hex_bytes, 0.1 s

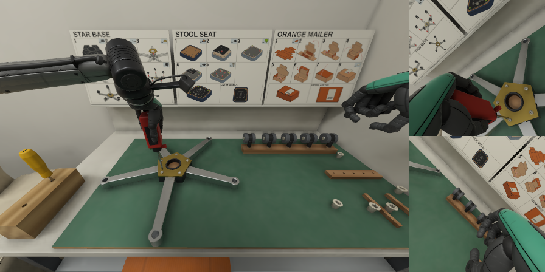R 359 150 271, 0 100 0, -21 0 98, 11, tips 17 29 107, 18 65 107, 6 44 74, -10 40 66, -22 39 60. L -147 221 355, -9 100 -3, 14 -1 -99, 36, tips 14 -21 124, 22 -72 125, 4 -72 125, -12 -71 121, -28 -69 109. Base. Head 0 20. Camera 434, 0 54 84, 100 0 0

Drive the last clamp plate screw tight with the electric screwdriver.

800800800800800800E2B8008008008008008008008008008008008008008008008987B37DD8147F08CDC99800800800800800800800800800800800800800800800800800800800800
